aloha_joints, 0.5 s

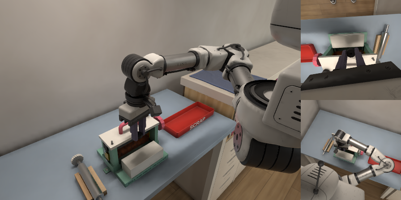R joints 55 98 -77 136 -76 92 -107, 557 83 159, 0 1 -100, -16 99 1, 24. Torso joints 657. Base. Camera 182 360 555, 65 -57 -50, -66 -75 0
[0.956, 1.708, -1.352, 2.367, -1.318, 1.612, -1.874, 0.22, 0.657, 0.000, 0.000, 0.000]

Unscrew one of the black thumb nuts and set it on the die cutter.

[1.001, 1.638, -1.562, 2.429, -1.513, 1.514, -1.709, 0.00, 0.657, 0.000, 0.000, 0.000]
